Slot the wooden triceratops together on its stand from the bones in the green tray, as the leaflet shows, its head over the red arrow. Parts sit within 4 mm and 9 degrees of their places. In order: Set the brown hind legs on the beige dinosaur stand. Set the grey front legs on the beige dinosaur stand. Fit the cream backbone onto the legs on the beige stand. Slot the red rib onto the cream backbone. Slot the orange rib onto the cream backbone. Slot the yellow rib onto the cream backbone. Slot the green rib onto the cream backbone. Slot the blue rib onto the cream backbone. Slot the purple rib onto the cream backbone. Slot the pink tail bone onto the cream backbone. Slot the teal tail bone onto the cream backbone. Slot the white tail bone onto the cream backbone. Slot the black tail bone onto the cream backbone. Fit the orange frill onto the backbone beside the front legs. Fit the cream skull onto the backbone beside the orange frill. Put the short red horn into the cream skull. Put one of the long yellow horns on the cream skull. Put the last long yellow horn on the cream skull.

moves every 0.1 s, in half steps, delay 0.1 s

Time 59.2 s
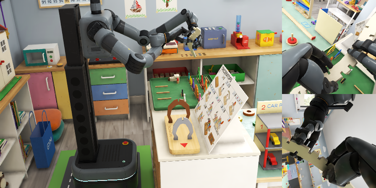C524 R570622725588537471547433558000t517536623i524553625m506553624r487541561e485630641 L571635742443560443420475554029t517477623i526431625m506432624r486457556e497636800

Lt500501500i500499500
Lt500501500i500498500m500498500
Rr500501498 Lt500502500i500498500m500498500
Lt500505500i501495500m500494500r500501502
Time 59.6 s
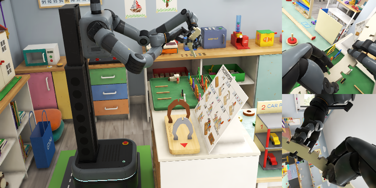C524 R570622725588537471547433558000t517536623i524553625m506553624r487541558e485630641 L571635742443559443420475554034t517480624i526428625m506429624r486457556e497636800

Lm500494500r500502505
Lt500502500m500496500r500503506
Lm500499500r500502507
L502502501r500501505
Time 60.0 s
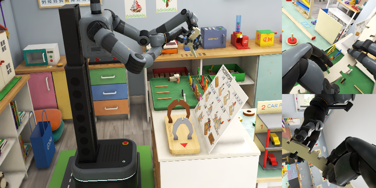C524 R570622725588537471547433558000t517536623i524553625m506553624r487542557e485630641 L571635742443559443420475554043t517484624i526424625m506423624r487459561e497636800

L508494509t500499500r500500504
L517484517
L523476522
L525474524
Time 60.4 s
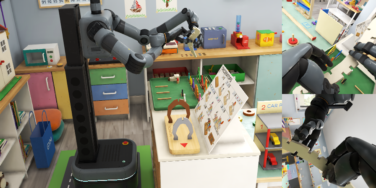C524 R570622725588537471547433558000t517536623i524553625m506553624r487542557e485630641 L574633745443559443420475554042t517483624i526424625m506424624r487460566e500632800

L523478522
L518482518
L509490511
hold
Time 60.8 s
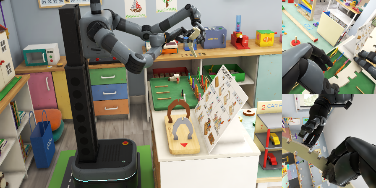C524 R570622725588537471547433558000t517536623i524553625m506553624r487542557e485630641 L578629749443559443420475555042t517483624i526424625m506424624r487460566e503626801

hold
L500502500
hold
R499502502e491526508
Re477554520
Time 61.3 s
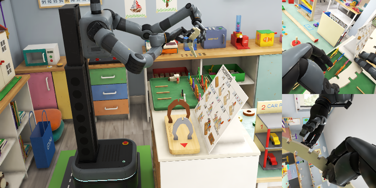C524 R570622725588537471547433558000t517536623i524553625m506553624r487542557e485630641 L578628749443559443420475554042t517483624i526424625m506424624r487460566e503626801

Re471564528
R500500500500500500500e470562532
Re474550530
hold
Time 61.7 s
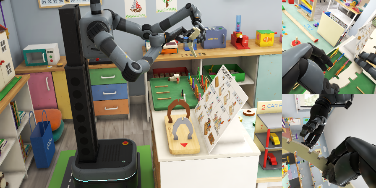C524 R570622726588538471548434558000t517536623i524553625m506553624r487542557e479642646 L578628749443559443420475554042t517483624i526424625m506424624r487460566e503626801

hold
hold
R498476496 L498506524507498495500
R498450487502500501500 L494510553513498490500
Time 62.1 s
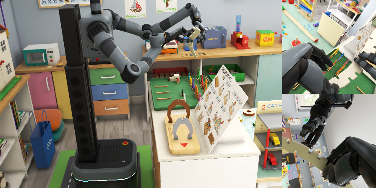C524 R570621725588538471548434558000t517536623i524553625m506553624r487542557e478645648 L578629751444561444419475554042t517483624i526424625m506424624r487460566e502626802

R490438462505502507500 L491516582519496484500
R482444435510504513500 L489518596521496481500
R476470411513506516500 L488520603524496478500
R475500397514508517500 L487520602524496478500
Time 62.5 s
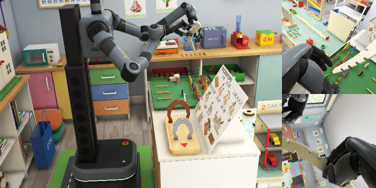C524 R568610715585545472553434554000t517536623i524553625m506553624r487542557e478642644 L577632768453574451415478548042t517483624i526424625m506424624r487460566e499630810

R476514393513508519500e435484434 L488522600525496480500
R478516394514506520500t505527488i499484492r500501500e430478434 L489520602524496481500
R478518394514506520500e426478442 L489520602524496481500
R476518393513508519500e422476449 L489520599524496481500
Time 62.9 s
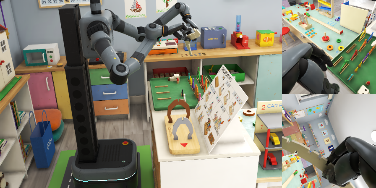C524 R562614689574562474566438543000t517536623i524553624m506552624r486543556e459638627 L574637793469589467410484541042t517483624i526424625m506424624r487460566e490635824

R475516394513508519500e423472455 L490518579520498483500
R475518394514508520500e422470462 L493514557513498488500
R478518394514508520500e424472469 L497508529507498495500
R478518394514508517500e427474477
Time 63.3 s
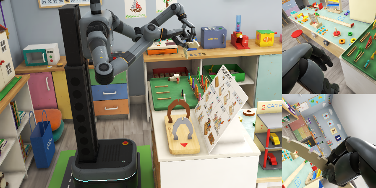C524 R557617669565573477575444534000t517536623i524553624m506552624r486543556e446634620 L573640806478594476408488537042t517483624i526424625m506424624r487460566e485636830

R478518394513508519500 L500502500
R476518393513508519500 L500502500
R476516393513508519500
R478518394514508520500
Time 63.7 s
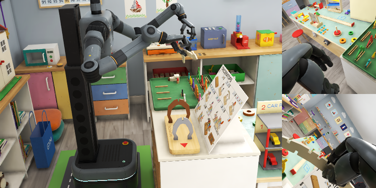C524 R552621646553583482584452525000t517536623i524553624m506552624r486543556e431629616 L573640807478595476408488537042t517483624i526424625m506424624r487460566e485636831

R478518394514506520500
R479518392514506520500
R476518393514508520500
R476518393513508519500
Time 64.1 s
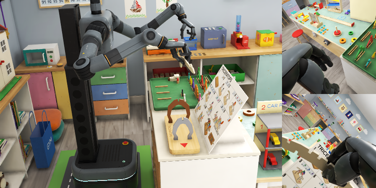C524 R547625623540591490591462516000t517536623i524553624m506552624r486543556e423625615 L573640807478594476408488537042t517483624i526424625m506424624r487460566e485636831

R478520394513506519500
R478518394514506520500
R478518394514508520500
R478522397513508519500
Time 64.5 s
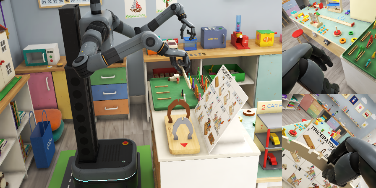C524 R541629600526597499596474509000t517536623i524553624m506552624r486543556e423621614 L573640807478595476408488537042t517483624i526424625m506424624r487460566e485636831

R480536409510506516500
R484550426510504513500
R490562447507504511500
R493568468
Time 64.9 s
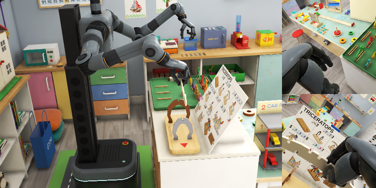C524 R537637582515599506599485503000t517536623i524553624m506552624r486543556e428618612 L573640807478595476408488537042t517483624i526424625m506424624r487460566e485636831

R496572486500502503500
R498570496e495518506
R500562500e496514505
R500552500
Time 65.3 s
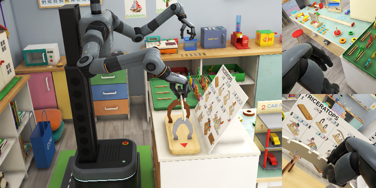C524 R537652580512599507599487502000t517536623i524553624m506552624r486543556e429622613 L573640807478595476408488537042t517483624i526424625m506424624r487460566e485636831

R500532500
hold
hold
R499500502
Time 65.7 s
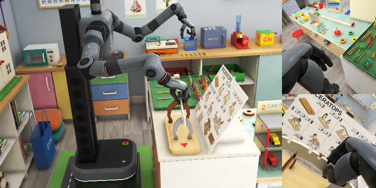C524 R537657579513599507599487502000t517536623i524553624m506552624r486543556e428624614 L573640807478595476408488537042t517483624i526424625m506424624r487460566e485636831

hold
R500506500500498500500
R500510500499498502500
R500512500502498501500
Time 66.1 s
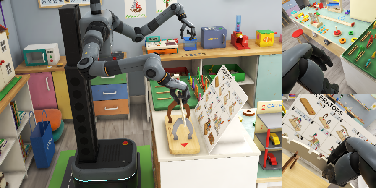C524 R536658579512599507599487503000t517536623i524553624m506552624r486543556e428624614 L573640807478595476408488537042t517483624i526424625m506424624r487460566e485636831

R500510500504498501500
R500512500
R500512500m500489494
R500508500
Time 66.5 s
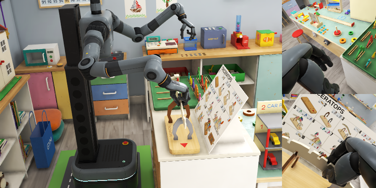C524 R537660580511599508599488504000t517536623i524553624m506552624r486543556e429625615 L573640807478595476408488537042t517483624i526424625m506424624r487460566e485636831

hold
hold
R500504500503500500500
R500508500
R500508500
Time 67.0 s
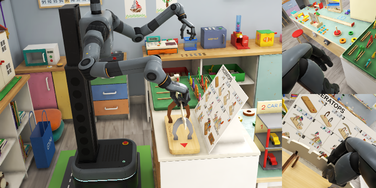C524 R537661580512599509599488504000t517536623i524553624m506553624r486543556e430625615 L573640807478595476408488537042t517483624i526424625m506424624r487460566e485636831

hold
R499504502
R499504504
R500506503
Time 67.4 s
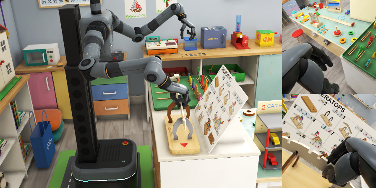C524 R537662580512599510599488504000t517536623i524553624m506552624r486543556e430626615 L573640807478595476408488537042t517483624i526424625m506424624r487460566e485636831

R500506500
R498506499
R500506497
R500508497
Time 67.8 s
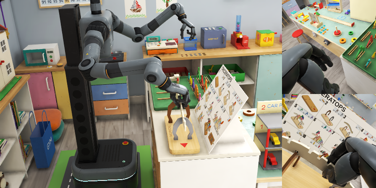C524 R536663580512599510599488504000t517536623i524553624m506553624r486543556e430626615 L573640807478595476408488537042t517483624i526424625m506424624r487460566e485636831

R500508497
R500506500497500500500
R502506501
R500508503496500499500
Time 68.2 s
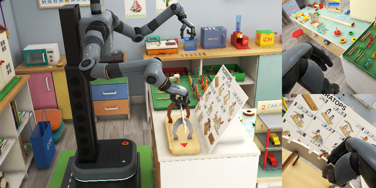C524 R537664579511599509599488504000t517536623i524553624m506552624r486543556e430626615 L573640807478595476408488537042t517483624i526424625m506424624r487460566e485636831

R499508504496500499500
R499508504494500500500
R500508503
R500506500
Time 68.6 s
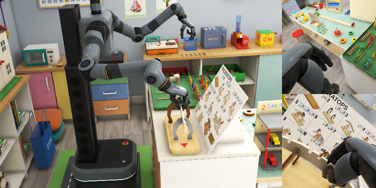C524 R537665580512599506599488504000t517536623i524553624m506553624r486543556e429627615 L573640807478595476408488537042t517483624i526424625m506424624r487460566e485636831

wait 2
R500504500t503521492i499488495m500491496
Rt501507498i500496499m500497499
Rt500499500i500501500m500501500
Rt500499500i500501500
Rt500498500i500502500m500502500
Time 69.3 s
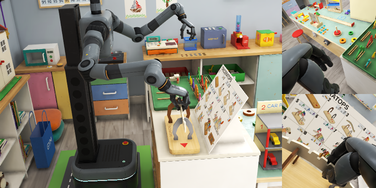C524 R537666580512599505599488504003t517535623i524554625m506554625r486543556e429627615 L573640807478595476408488537042t517483624i526424625m506424624r487460566e485636831

Rt500498500i500502500m500502500
Rt500495500i501509501m500508500r500499502
Rt500492500i501510500m500510500r500499505
Rt500495500r500498506
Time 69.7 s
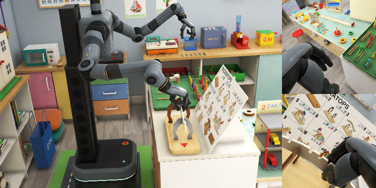C524 R537666580511599505599488504008t517532623i524557625m506557625r486543557e429627615 L573640807478595476408488537042t517483624i526424625m506424624r487460566e485636831

Rt500498500r500498506
Rr500499505
Rr500500504
R500498500
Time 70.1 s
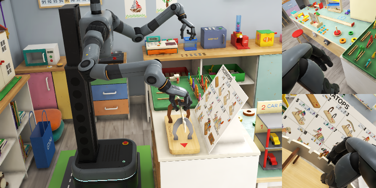C524 R537666580512599505599488504021t517527623i525566625m506565625r487540564e429627616 L573640807478595476408488537042t517483624i526424625m506424624r487460566e485636831

R500478500
R500458500
R500450500
R499454502
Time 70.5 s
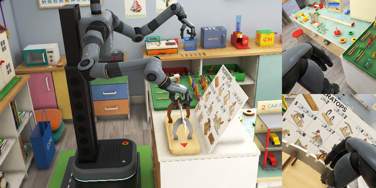C524 R537661580512599505599488504021t517528623i525566625m506565625r487541566e428625615 L573640807478595476408488537042t517483624i526424625m506424624r487460566e485636831

R499472502
R500492500
hold
hold
